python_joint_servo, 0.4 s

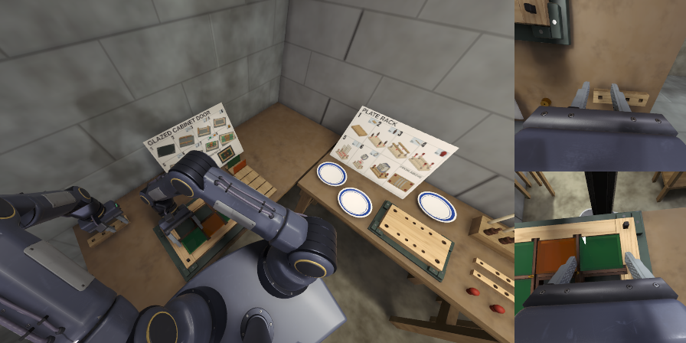R joints -41 83 -8 62 7 82 22, 346 120 38, -58 -18 -79, -29 96 0, 91. L joints 6 45 -20 88 -8 42 4, 503 358 73, 0 0 -100, -30 95 0, 39. Torso joints 581. Base. Camera 38 -32 767, 52 -27 -81, -46 -89 0
right.servo_j([-0.708, 1.452, -0.137, 1.087, 0.128, 1.427, 0.379])
right.gripper.move(0.091)
left.servo_j([0.106, 0.784, -0.340, 1.542, -0.138, 0.726, 0.064])
left.gripper.move(0.039)
torso.move(0.581)
base.move(0.000, 0.000, 0.000)

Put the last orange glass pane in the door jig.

right.servo_j([-0.699, 1.385, -0.143, 1.143, 0.117, 1.426, 0.362])
right.gripper.move(0.098)
left.gripper.move(0.040)
